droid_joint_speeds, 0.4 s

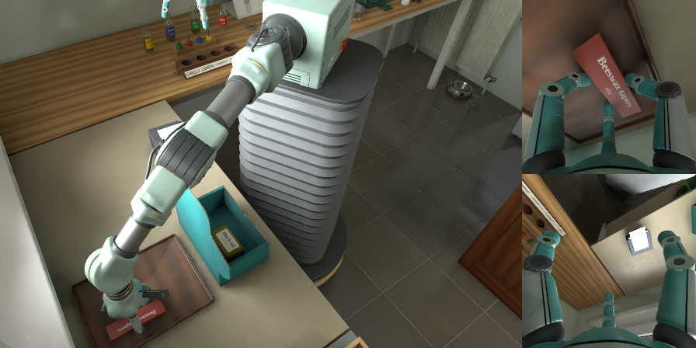R joints 104 8 -73 102 -121 133 140, 382 34 412, 0 0 -100, 0 100 0, 142, tips 0 -82 147, 71 41 147, -71 41 147. L joints 74 90 -138 54 -52 50 73, 145 774 20, 0 0 -100, -83 56 0, 55, tips 0 35 147, 31 -18 147, -30 -18 147. Torso joints 447. Base. Camera -277 997 989, 26 -61 -75, -91 -42 2

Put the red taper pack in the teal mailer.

[0.00, 0.00, 0.00, 0.00, 0.00, 0.00, 0.00, 0.00, 0.000, 0.000, 0.000, 0.000, 0.000, 0.000, 0.000, 0.000, 0.000, 0.00, 0.00, 0.00, 0.00, 0.00, 0.00, 0.00, 0.77, 0.000, -0.014, -0.009, -0.016, 0.013, -0.010, 0.018, 0.014, -0.011, 0.000, 0.000, 0.000, 0.000]
